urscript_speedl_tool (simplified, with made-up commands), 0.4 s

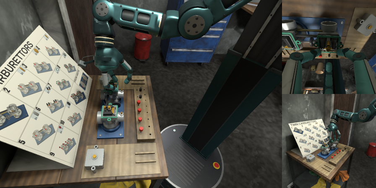R -55 403 446, 30 95 3, 37 -15 92, 45, tips 0 -34 152, 28 16 152, -24 14 150. Base. Camera 520, 5 72 69, 100 -8 0

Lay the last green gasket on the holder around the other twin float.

speedl(in_tool([0.000, -0.002, 0.002, 0.00, 0.00, 0.00]), a=5)
rq_move(203)
set_thumb([0.000, 0.000, 0.000])
set_index([0.000, 0.000, 0.000])
set_middle([0.000, 0.000, 0.000])
set_base([0.000, 0.000, 0.000])
